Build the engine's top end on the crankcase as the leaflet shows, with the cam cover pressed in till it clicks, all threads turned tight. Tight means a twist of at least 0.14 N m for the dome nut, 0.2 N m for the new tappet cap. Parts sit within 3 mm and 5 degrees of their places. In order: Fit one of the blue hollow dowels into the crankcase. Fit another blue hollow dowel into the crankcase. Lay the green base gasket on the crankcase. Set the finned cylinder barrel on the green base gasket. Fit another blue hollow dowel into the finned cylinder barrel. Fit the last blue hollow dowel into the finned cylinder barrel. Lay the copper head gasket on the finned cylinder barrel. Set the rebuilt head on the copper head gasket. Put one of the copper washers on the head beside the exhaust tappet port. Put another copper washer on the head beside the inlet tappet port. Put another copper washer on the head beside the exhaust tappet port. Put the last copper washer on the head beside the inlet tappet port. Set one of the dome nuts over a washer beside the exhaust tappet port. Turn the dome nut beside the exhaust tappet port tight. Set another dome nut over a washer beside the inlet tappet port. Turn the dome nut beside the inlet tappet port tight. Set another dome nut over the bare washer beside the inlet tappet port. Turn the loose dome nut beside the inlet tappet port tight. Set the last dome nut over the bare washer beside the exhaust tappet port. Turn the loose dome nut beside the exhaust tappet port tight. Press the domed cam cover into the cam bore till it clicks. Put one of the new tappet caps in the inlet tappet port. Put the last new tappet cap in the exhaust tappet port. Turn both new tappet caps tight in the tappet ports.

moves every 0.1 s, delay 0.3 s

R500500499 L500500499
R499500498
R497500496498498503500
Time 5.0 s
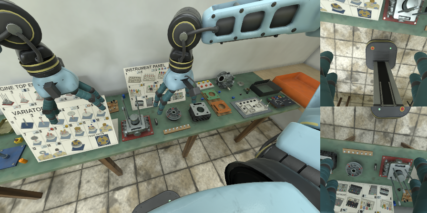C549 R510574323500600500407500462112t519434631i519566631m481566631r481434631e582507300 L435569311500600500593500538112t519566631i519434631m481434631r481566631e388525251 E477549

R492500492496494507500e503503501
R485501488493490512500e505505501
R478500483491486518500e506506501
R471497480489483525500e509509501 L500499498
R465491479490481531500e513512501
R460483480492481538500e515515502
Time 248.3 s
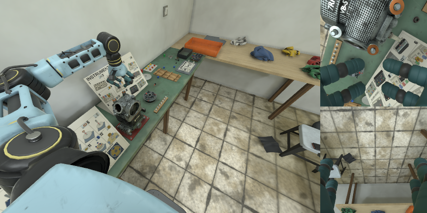C549 R617581266518594529415500553112t519434631i519566631m481566631r481434631e611547175 L448600379501600506400500508020t519518609i519482609m481482609r481519609e400554316 E531549

L495498499500497500500
L490498499500493500500
L482499498500487499500
L475501496500481498500
L465504494499474498500
L458509493499468498500
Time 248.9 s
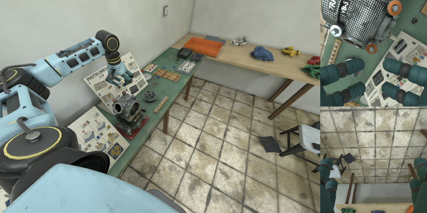C549 R617581266518594529415500553112t519434631i519566631m481566631r481434631e611547175 L446599379500600506400500505020t519518609i519482609m481482609r481519609e399553315 E531549

L454516491499464497500
L452522489499462497500
L453527485499461497500e483491474
L454531483499460498500
L457533481499460498500
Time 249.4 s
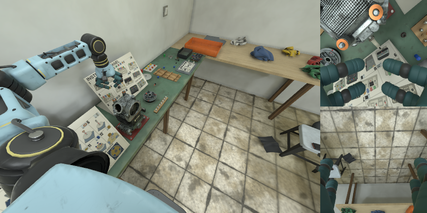C549 R617581266518594529415500553112t519434631i519566631m481566631r481434631e611547175 L431602377502600505406503465020t519518609i519482609m481482609r481519609e393550307 E531549

L458535478498460498500
L460535476498461498500
L461537473498461498500
L462539470499461498500
L463541467499461498500
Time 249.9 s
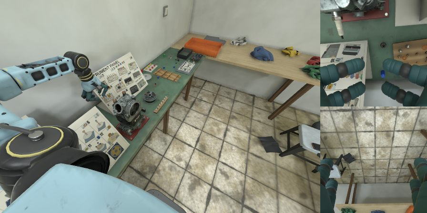C549 R617581266518594529415500553112t519434631i519566631m481566631r481434631e611547175 L411616370503600504444505417020t519518609i519482609m481482609r481519609e387546296 E531549

L465544465499461498500
L467547464498462498500
L470550465498465498500e498505496
L474550467499468499500
L479546473499473499500
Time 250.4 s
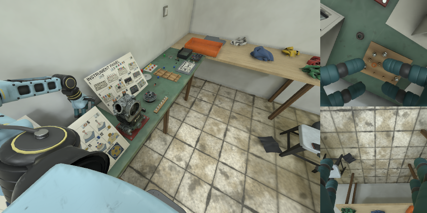C549 R617581266518594529415500553112t519434631i519566631m481566631r481434631e611547176 L394635357504600504502504400020t519518609i519482609m481482609r481519609e384542289 E531549

L484539478500478499500
L488529484500485499500
L492519489500490500500
L496510494
hold
